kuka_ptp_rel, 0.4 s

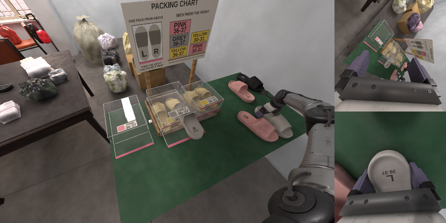R joints 20 85 -62 37 129 -56 133, 230 -875 15, 12 -4 -99, -24 -97 1, 84. L joints 129 38 -76 87 104 -91 86, 505 168 654, 55 -33 -76, 30 -77 56, 94. Torso joints 262. Base. Head -36 52. Camera 221 -44 661, 50 -36 -79, -59 -81 0

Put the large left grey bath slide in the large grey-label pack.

R: PTP_REL {A1 -1.22, A2 5.82, A3 0.40, A4 6.34, A5 1.91, A6 -0.12, A7 1.88}
R: GRIP(74.4)
